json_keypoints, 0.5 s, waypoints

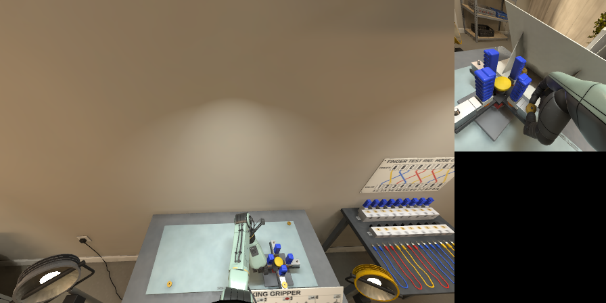R 461 -140 108, 6 -16 -98, -94 -35 0, 8, tips 17 37 129, 25 74 131, 8 54 83, -14 50 75. Base. Camera 117 6 1071, 80 5 -60, 7 -100 0
{"arm": {"points": [454.4, -120.0, 226.2, 474.2, -134.8, 107.9, 448.0, -144.5, 108.0], "thumb": [17.5, 36.7, 128.8], "index": [24.5, 73.5, 130.7], "middle": [8.4, 54.0, 83.3], "ring": [-13.5, 50.1, 74.8]}, "base": [0.0, 0.0, 0.000]}

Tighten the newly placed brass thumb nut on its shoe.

{"arm": {"points": [453.8, -120.2, 226.4, 475.9, -134.3, 108.2, 445.1, -145.4, 108.3], "thumb": [22.3, 33.9, 128.8], "index": [23.8, 78.2, 130.8], "middle": [8.4, 54.0, 82.9], "ring": [-13.5, 50.1, 74.9]}, "base": [0.1, 0.0, 0.000]}
